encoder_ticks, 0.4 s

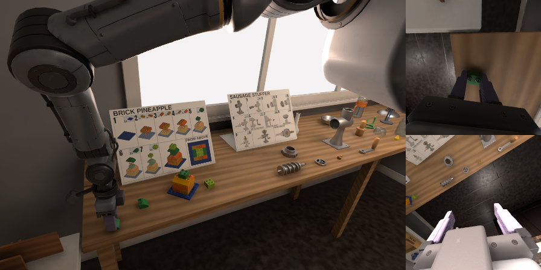R joints -24 134 32 114 -71 35 142, 428 -346 544, 0 0 -100, 0 -100 0, 94. L joints -5 74 -49 76 -34 -5 -3, 206 599 19, 0 0 -100, 99 13 0, 30. Torso joints 698. Base. Camera -302 386 595, 88 -10 -46, -9 -99 5
1770,3569,2410,3347,1235,2445,3658,94,1987,2887,1494,2911,1659,1996,2018,30,698,0,0,2048

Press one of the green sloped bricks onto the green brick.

1771,3569,2410,3346,1235,2445,3657,94,1987,2940,1495,3001,1647,1974,1985,0,698,0,0,2048
